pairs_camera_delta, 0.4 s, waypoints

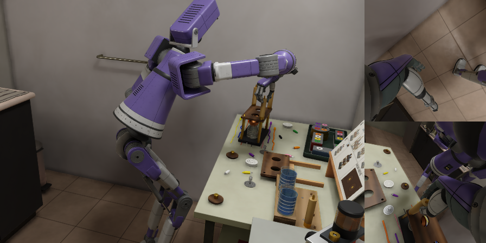R 414 -109 1687, -5 93 36, -96 6 -28, 17, tips 15 30 124, 24 63 125, 6 63 125, -10 40 62. L -248 239 2162, -28 82 -50, -4 -53 -85, 96, tips 15 12 123, 21 -106 124, 4 -106 125, -13 -107 122. Base. Camera 1512, 5 -93 -37

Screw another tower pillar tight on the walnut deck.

R: position x=+0 y=+0 z=+0 rotation rx=-1.9 ry=+38.5 rz=+14.8 grip=-15 thumb thumb_x=+2 thumb_y=+16 thumb_z=-5 index index_x=-1 index_y=-10 index_z=-3 middle middle_x=+0 middle_y=-7 middle_z=-3 ring ring_x=+0 ring_y=+1 ring_z=-5 | L: position x=+0 y=+0 z=+0 | base forward=+0 left=+0 turn_left=+0.0
